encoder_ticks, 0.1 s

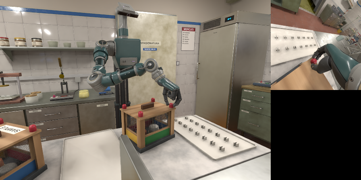R joints 49 14 -57 93 40 -72 15, 554 114 191, 0 0 -100, 71 71 0, 20, tips 15 28 125, 24 63 126, 6 64 125, -10 43 56, -22 42 51. Torso joints 889. Base. Camera 1166 -285 406, -93 31 -19, 32 95 -2
2610,2206,1396,3102,2499,1229,2222,20,15,28,125,24,63,126,6,64,125,-10,43,56,-22,42,51,889,0,0,2048

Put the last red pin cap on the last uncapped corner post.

2610,2206,1396,3102,2499,1230,2222,29,15,24,124,24,69,126,6,68,125,-10,42,60,-21,40,54,889,0,0,2048
